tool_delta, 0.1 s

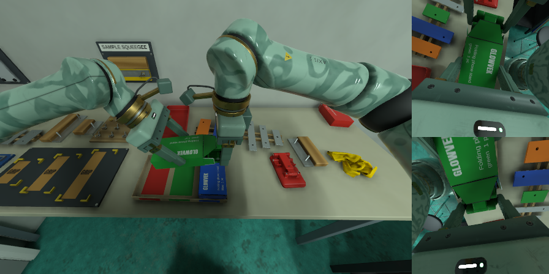R 44 271 231, -2 100 0, 0 0 100, 73. L -62 268 232, 60 80 1, -1 2 -100, 77. Base. Camera 1238, 0 71 71, 100 0 0

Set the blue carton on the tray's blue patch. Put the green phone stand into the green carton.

R508500500500500500490 L501500500500500500495 B500500500
